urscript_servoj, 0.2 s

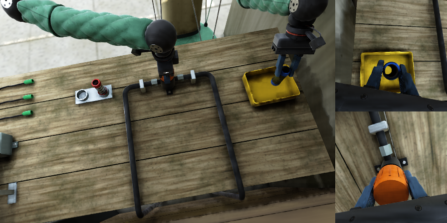R joints 36 49 -57 122 -124 97 155, 589 -217 90, 0 0 -100, -100 8 0, 53. L joints 8 -7 -2 122 1 -98 167, 704 158 137, 51 -13 -85, -25 -97 0, 31. Torso joints 843. Camera 980 -245 809, -32 0 -95, 20 98 -6
servoj([0.6335, 0.8575, -0.9872, 2.1264, -2.1563, 1.6944, 2.7085]) # right
rq_move(132) # right
servoj([0.1411, -0.1152, -0.0393, 2.1214, 0.0112, -1.7154, 2.9194]) # left
rq_move(184) # left
set_torso([0.843])

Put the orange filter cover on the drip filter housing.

servoj([0.6357, 0.8607, -0.9953, 2.1235, -2.1564, 1.6853, 2.6658]) # right
rq_move(99) # right
rq_move(209) # left
